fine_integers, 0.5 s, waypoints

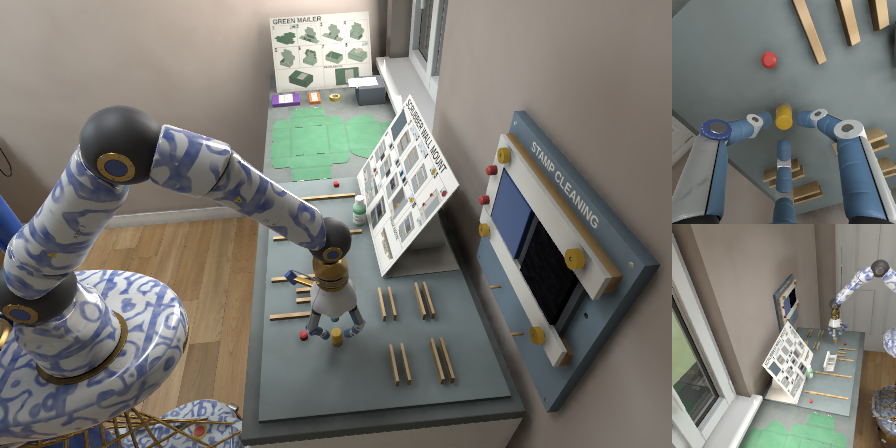R 537 20 69, 0 0 -100, 87 50 0, 34, tips 0 -24 146, 22 12 146, -22 13 146. Base. Camera 528 -475 801, 3 74 -67, 100 -9 -4
53721,1976,6855,-15764,-27160,-55,3396,0,-2437,14633,2180,1239,14646,-2199,1291,14639,0,0,0

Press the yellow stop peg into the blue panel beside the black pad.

53784,2050,4799,-15772,-27169,-59,1851,0,-1661,14632,1441,862,14650,-1466,817,14643,4,0,0
